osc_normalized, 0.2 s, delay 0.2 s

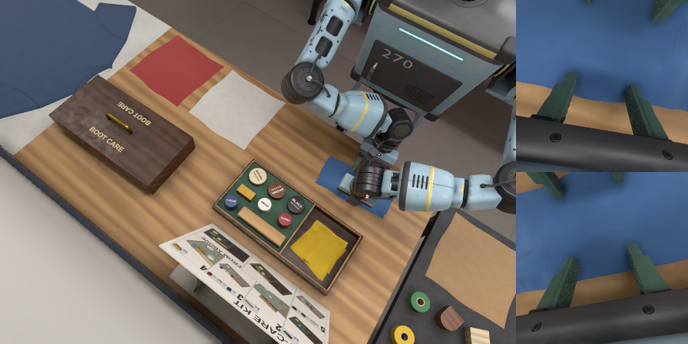R 336 54 17, 43 2 -90, 5 -100 0, 57. L 428 58 15, -20 -1 -98, -6 100 0, 57. Base. Camera 926 -31 969, -37 -19 -91, -56 82 6

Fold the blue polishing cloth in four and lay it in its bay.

[0.001, 0.000, -0.006, -0.001, 0.006, 0.002, 0.07, 0.000, 0.000, 0.003, -0.002, -0.004, 0.000, 0.07, 0.000, 0.000, 0.000]
